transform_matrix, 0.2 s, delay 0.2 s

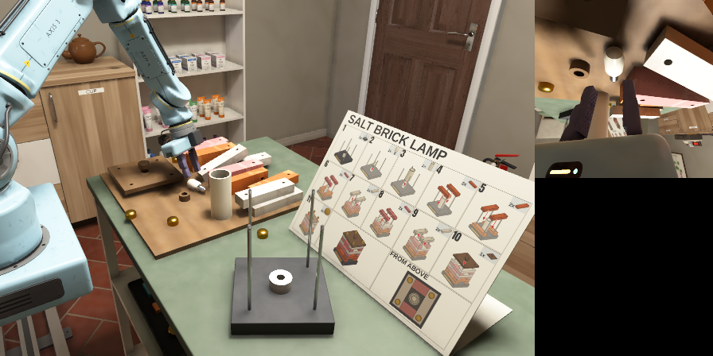R 515 184 70, 14 -33 -94, 86 51 -5, 35. Base. Camera 119 -720 544, 51 73 -46, 83 -56 2
matrix: -0.500 0.856 0.136 0.515 0.793 0.515 -0.325 0.184 -0.348 -0.055 -0.936 0.070; gripper: 0.035
base: 0.000 0.000 0.000

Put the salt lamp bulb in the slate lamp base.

matrix: -0.226 0.969 0.103 0.518 0.880 0.249 -0.405 0.181 -0.418 -0.002 -0.908 0.066
